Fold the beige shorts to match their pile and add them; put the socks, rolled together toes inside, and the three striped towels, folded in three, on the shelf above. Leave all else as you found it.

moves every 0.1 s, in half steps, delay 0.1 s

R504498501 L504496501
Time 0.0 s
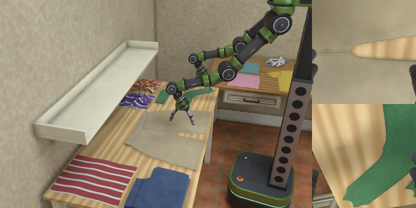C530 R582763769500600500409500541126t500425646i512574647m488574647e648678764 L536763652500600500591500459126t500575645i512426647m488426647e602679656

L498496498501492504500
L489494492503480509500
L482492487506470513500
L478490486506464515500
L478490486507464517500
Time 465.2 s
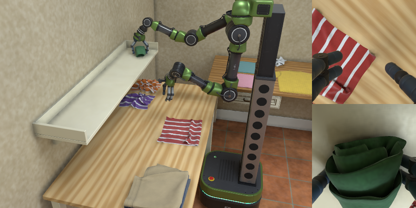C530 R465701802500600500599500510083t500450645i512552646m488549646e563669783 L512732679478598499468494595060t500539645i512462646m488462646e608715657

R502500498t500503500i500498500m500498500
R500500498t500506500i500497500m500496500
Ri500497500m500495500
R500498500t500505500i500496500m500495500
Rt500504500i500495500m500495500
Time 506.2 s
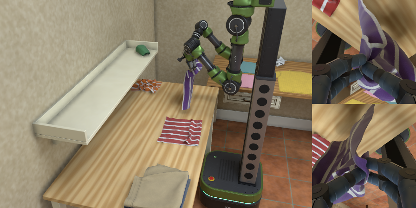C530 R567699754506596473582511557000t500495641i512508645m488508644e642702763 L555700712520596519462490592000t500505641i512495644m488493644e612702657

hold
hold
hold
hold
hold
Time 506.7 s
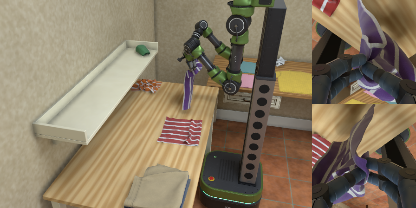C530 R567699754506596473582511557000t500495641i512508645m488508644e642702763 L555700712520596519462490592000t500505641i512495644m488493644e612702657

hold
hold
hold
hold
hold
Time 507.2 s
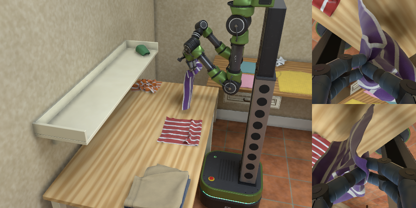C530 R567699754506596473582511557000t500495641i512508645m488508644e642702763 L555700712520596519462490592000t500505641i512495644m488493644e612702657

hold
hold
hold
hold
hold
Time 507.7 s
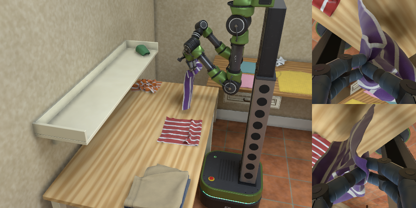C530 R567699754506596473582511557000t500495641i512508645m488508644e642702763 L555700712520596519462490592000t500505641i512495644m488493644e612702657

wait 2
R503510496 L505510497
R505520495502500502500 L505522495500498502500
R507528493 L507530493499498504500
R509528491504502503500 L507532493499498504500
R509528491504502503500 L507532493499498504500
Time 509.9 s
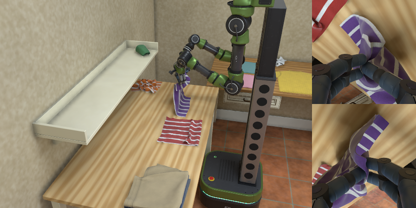C530 R548725757498599484588509547000t500495641i512508645m488508644e645702763 L536727715506599514450491586000t500505641i512495644m488493644e614702656

R458544512506506503500 L458544512495494505500
R458542512506506503500 L458544512495494505500
R458542512506506503500 L457544514497494506500
R458542512506508503500 L457544514497492504500
R458542512506508503500 L458542512497492506500
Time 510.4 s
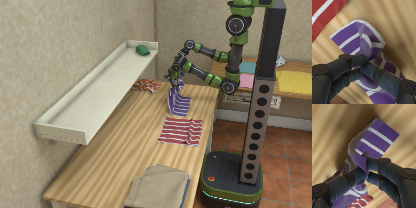C530 R537736761496599489590508542000t500495641i512508645m488508644e638702764 L525738719502599511446492584000t500505641i512495644m488493644e608702659

R460544512506506503500 L458542512497494506500
R458544512506506503500 L458544512495494505500
R456544511506506501500 L455544513495494503500
R453546513506506501500 L455546513495494503500
R453546513506506501500 L455544513495494503500
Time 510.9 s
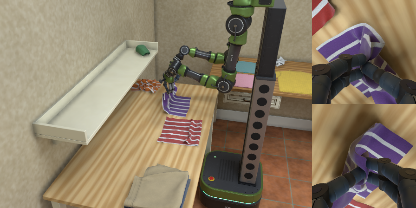C530 R528745763495600493592508538000t500495641i512508645m488508644e632702764 L516747721499600508442493581000t500505641i512495644m488493644e602702662

R455546513506506501500 L455544513495494503500
R456544511506506501500 L455544513495494503500
R456544511506506501500 L455544513495494503500
R454544511506506501500 L455544515495494503500
R453544513506506501500 L453546513495494503500
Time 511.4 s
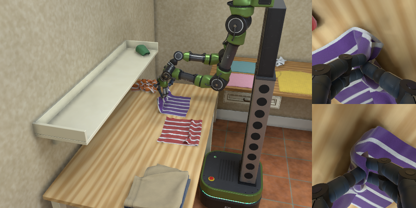C530 R516757767495600498594506534000t500495641i512508645m488508644e621700765 L504759724497600504438495578000t500505641i512495644m488493644e592700668

R453544513506506501500 L455546513495494503500
R458540512 L458542512
R462538510502504500500 L462536512
R466534511 L464532511500498502500
R466534511 L466532509502496502500
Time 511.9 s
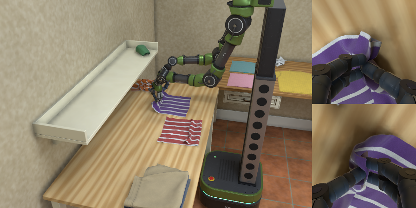C530 R506767769495600501595504530000t500495641i512508645m488508644e609697766 L494769727496600501436497577000t500505641i512495644m488493644e581696673

R466532509500502502500 L466534509
R466532509500504502500 L466534509
R466534509 L464534511500498500500
R468532509500504500500 L468532509500496500500
R479522507 L479520505
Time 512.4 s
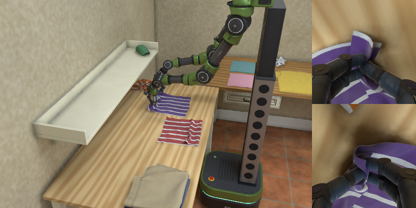C530 R498775772495600501596505528000t500495641i512508645m488508644e598691768 L486777730496600501434496575000t500505641i512495644m488493644e570690679

L491508503
R500500500
hold
hold
hold
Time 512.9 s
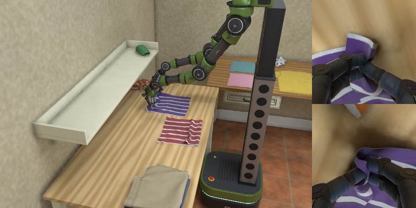C530 R495777772495600501596504528000t500495641i512508645m488508644e596690768 L483779730495600501433496574000t500505641i512495644m488493644e568689680

hold
R500498500
hold
hold
hold
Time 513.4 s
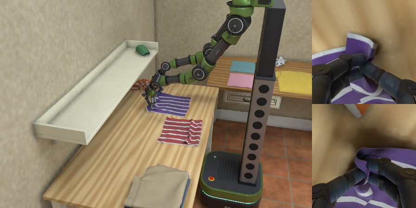C530 R495777772495600501596504528000t500495641i512508645m488508644e595690768 L483779730495600501433496574000t500505641i512495644m488493644e568689680

L502498498
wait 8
Rt500514493i500486494m500486494 Lt500485492i500511495m500512495
R500498500502500500500t500506497i500493497m500493497 Lt500493497i500505498m500506498
Rt500493502i500504500m500504500 L500496500t500506502i500494501m500495501
Rt500486504i500510502m500509502 Lt500513504i500488503m500489503
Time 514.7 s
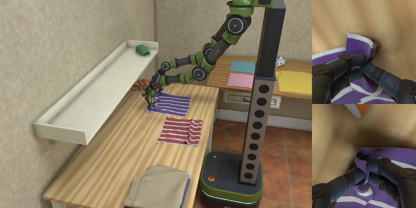C530 R495777773495600501596504528000t500495641i512508645m488508645e595690768 L483779730495600501433496574000t500506642i512495644m488493644e568689680

Rt500485504i500511502m500511502 Lt500515504i500487503m500488503
Rt500490503i500508502m500508502 Lt500510503i500491502m500492502
Rt500497501i500503501m500503501 Lt500503500i500497500m500497500
Rt500497500i500503500m500504500 Lt500503500i500496500m500497500
Ri500503500m500503500 Li500497500
Rt500498500 L502496500
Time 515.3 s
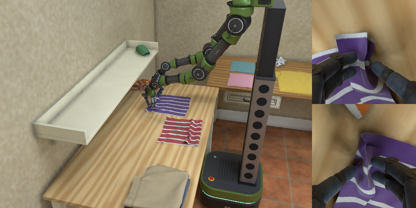C530 R495777773495600502596504528021t500480645i512518647m488519647e595690768 L483779730495600501433496574021t500520645i512482647m488482647e568689680

R500498500
Rt500497500i500503500m500503500 Lt500503500i500497500m500496500
Lt500503500
L500498498
hold
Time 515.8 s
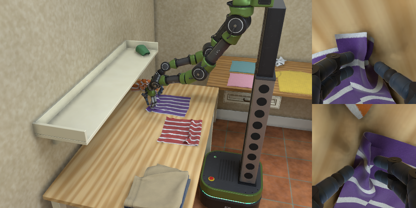C530 R495777773495600502596504528029t500476645i512522647m488523647e595690768 L483779731495600501433496574029t500524646i512477647m488477647e568689680

Rt500496500i500504500m500504500 Lt500503500i500496500m500497500
L502496500t500503500
hold
Rt500499500m500501500 Li500499500
Rt500497500i500503500m500503500 Lt500504500i500497500m500496500
R500498500
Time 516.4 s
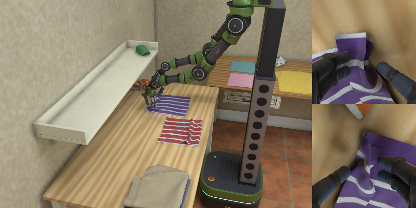C530 R495777773495600502596504528038t500472645i512527647m488527647e595690768 L483778731495600501433496574037t500528646i512473647m488474647e568689680

L500498498
Lt500501500
Rt500497500i500504500m500503500 L500496500t500503500i500497500m500497500
Rt500497500m500503500
hold
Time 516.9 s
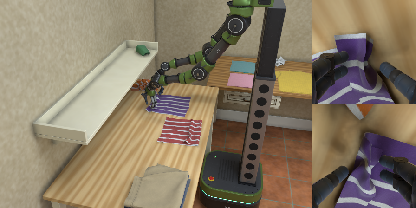C530 R494777773495600502596504528045t500468645i512531647m488530647e594689768 L483778731495600501433496574046t500532646i512470647m488469647e568689680

hold
Rt500496500i500503500m500504500 Lt500503500i500496500m500496500
Lt500503500
R500498500
Rt500499500 L500496498
hold
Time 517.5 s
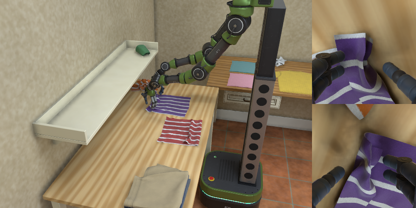C530 R494777773495600502596504528054t500464645i512535647m488535647e594689768 L483778731495600501433496574054t500536646i512465647m488465647e568689680

R502498498
L502498500
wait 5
R504498499
hold
hold
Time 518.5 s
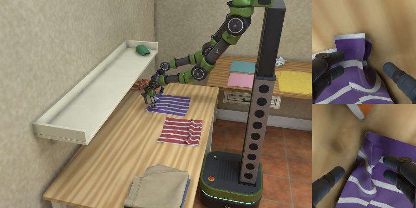C530 R494777773495600502596504528055t500463645i512535647m488535647e594689768 L482778731495600501433496574054t500536646i512465647m488464647e567689680

hold
R506490501499500506500t500497500i500503500m500503500 L507490497505500507500t500503500i500497500m500498500
R508484501496500514500 L509484495508500511500
R512480500495500517500t500498500 L511478494512500514500m500498500
R512478500495500519500 L511476496514502514500
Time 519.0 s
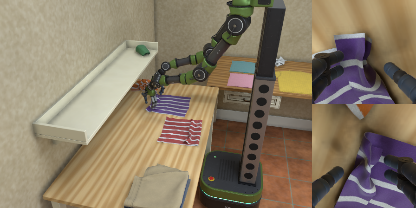C530 R495776773492600501596508528058t500462645i512537647m488537647e597691768 L483777730492600504433492574058t500538646i512463647m488463647e571691678

R512478500495500519500 L511476494514502514500
R512478500495500517500 L511478494512500512500
R518478501498500512500 L517476493509500509500
R524478500 L524476491
R531478499502500502500 L528478488500500502500
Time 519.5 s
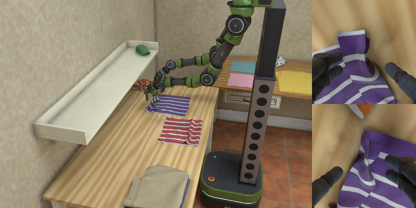C530 R498771773478598498594522527060t500461645i512538647m488538647e610697768 L485771729482597513435478573059t500539646i512462647m488463647e582697671

R533478497 L530478488
R533478497502500500500 L530478488
R535478497502500498500 L532478489498500500500
R543484495503500494500 L541484484494500497500
R556492492502500490500 L553492482493500493500
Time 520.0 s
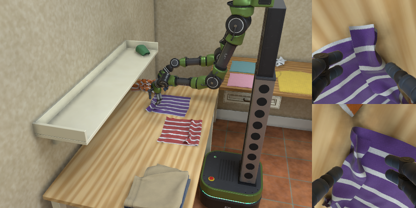C530 R505766772478598499594521527060t500461645i512538647m488538647e619699766 L492767727482598512435479573060t500539646i512462647m488462647e590699668

R566498490502500488500 L562498477491500491500
R566498490502500488500 L562498477493500491500
R548498493 L545498485495500495500
hold
hold
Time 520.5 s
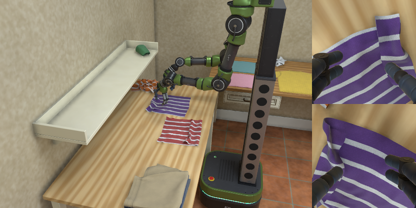C530 R517766771485599500595514528060t500461645i512538647m488538647e627701765 L503766722487599507434486574060t500539646i512462647m488462647e598701664

hold
hold
hold
hold
L504498499
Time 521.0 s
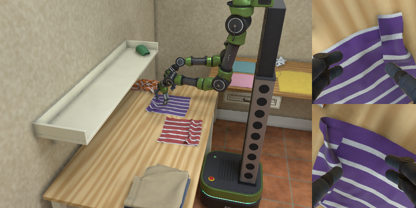C530 R517766771486599500595514528060t500461645i512538647m488538647e627701765 L503766723487599507434486574060t500539646i512462647m488462647e598701664

hold
hold
hold
R519512495501504494500 L521512493497494493500
R538524492500510486500 L542524488494490487500
